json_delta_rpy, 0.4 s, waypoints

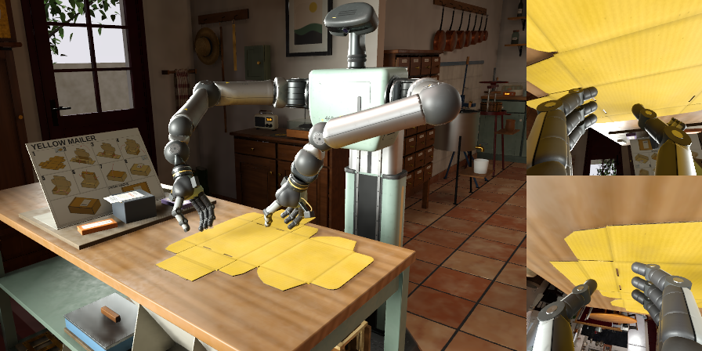R 664 -174 59, 18 51 -84, -98 4 -19, 50, tips 0 -35 145, 23 33 147, 0 33 147, -23 33 147. L 491 -2 59, -7 -52 -85, 96 -28 9, 50, tips 0 35 145, 23 -33 146, 0 -33 146, -23 -33 146. Base. Camera 1420 765 510, -72 -64 -25, -66 75 -3

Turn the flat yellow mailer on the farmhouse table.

{"right": {"position": {"x": -144.9, "y": 5.9, "z": 3.5}, "rotation": {"roll": -0.3, "pitch": 5.5, "yaw": 21.4}, "grip": 0.39, "thumb": {"thumb_x": 0.0, "thumb_y": 0.1, "thumb_z": 0.1}, "index": {"index_x": 0.0, "index_y": 0.1, "index_z": 0.5}, "middle": {"middle_x": 0.0, "middle_y": 0.2, "middle_z": 0.0}, "ring": {"ring_x": 0.0, "ring_y": 0.2, "ring_z": 0.0}}, "left": {"position": {"x": 130.6, "y": 13.6, "z": 7.8}, "rotation": {"roll": -1.8, "pitch": -5.5, "yaw": 15.5}, "thumb": {"thumb_x": 0.0, "thumb_y": 0.4, "thumb_z": 0.2}, "index": {"index_x": 0.0, "index_y": -0.2, "index_z": -0.1}, "middle": {"middle_x": 0.0, "middle_y": -0.4, "middle_z": -0.1}, "ring": {"ring_x": 0.0, "ring_y": -0.4, "ring_z": -0.1}}, "base": {"forward": 0.1, "left": 0.1, "turn_left": 0.0}}
